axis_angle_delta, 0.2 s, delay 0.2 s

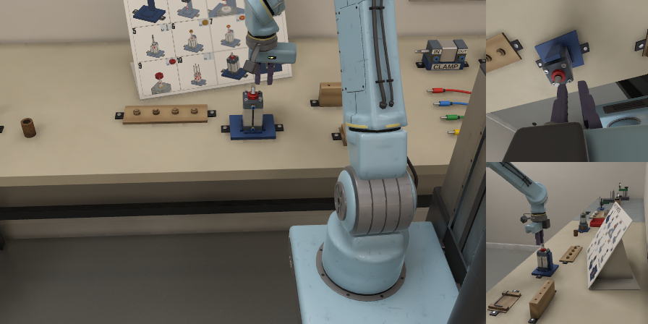R 220 -450 148, 0 0 -100, -99 12 0, 16. Camera 323 706 901, -4 -75 -66, -100 5 1

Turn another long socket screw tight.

position: 0.0 1.4 -0.7; rotation: -0.01 0.00 1.00 41.9
